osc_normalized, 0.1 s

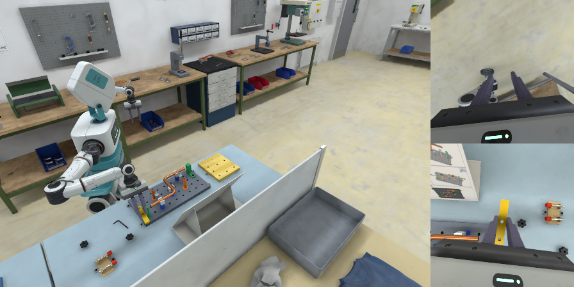R 305 -506 138, 15 -32 -94, -90 -43 0, 24. L 202 469 183, 0 0 -100, 98 17 0, 50. Base. Camera 541 -1418 1147, 14 82 -56, 98 -18 -2

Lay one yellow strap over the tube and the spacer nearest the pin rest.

[0.064, 0.162, 0.028, -0.002, 0.006, 0.024, 1.00, 0.000, 0.000, 0.000, 0.000, 0.000, 0.000, 0.22, 0.000, 0.000, 0.000]
